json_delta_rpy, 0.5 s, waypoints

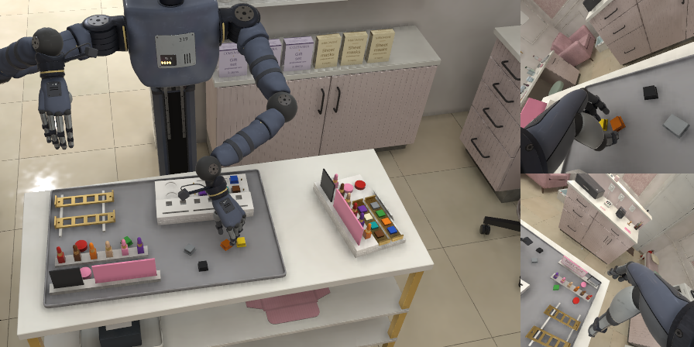R 503 -326 409, 0 0 -100, 100 0 0, 96, tips 15 -12 123, 21 106 124, 4 106 125, -13 107 122, -28 104 102. L 643 67 49, -1 0 -100, -89 -46 1, 23, tips 15 -21 124, 15 -74 125, 7 -43 74, -10 -40 66, -21 -39 60. Base. Camera 1764 -155 1468, -68 19 -71, 22 97 5

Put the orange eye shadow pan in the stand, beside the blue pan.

{"right": {"position": {"x": -0.5, "y": 0.9, "z": 0.3}}, "left": {"position": {"x": 1.2, "y": -0.2, "z": -8.2}, "rotation": {"roll": -0.2, "pitch": -0.3, "yaw": 0.5}, "thumb": {"thumb_x": 0.2, "thumb_y": -0.1, "thumb_z": 0.0}, "index": {"index_x": 0.0, "index_y": 0.1, "index_z": 0.0}, "middle": {"middle_x": -0.7, "middle_y": 0.1, "middle_z": -0.7}, "ring": {"ring_x": 0.0, "ring_y": 0.0, "ring_z": 0.2}, "little": {"little_x": 0.2, "little_y": 0.0, "little_z": 0.0}}}
